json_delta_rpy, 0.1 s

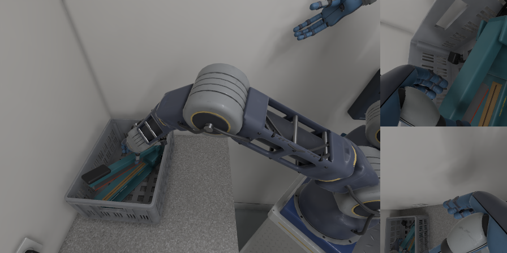R 515 -78 599, 51 81 -29, 38 -52 -77, 81, tips 13 -10 103, 18 89 104, 3 90 105, -11 90 102. L 784 421 147, 3 27 -96, -99 11 0, 58, tips 13 -4 104, 18 -74 106, 3 -74 106, -11 -75 102. Camera 287 536 753, 54 -46 -70, -65 -76 -1

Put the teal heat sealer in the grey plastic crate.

{"left": {"position": {"x": -3.2, "y": -7.2, "z": 18.8}}}
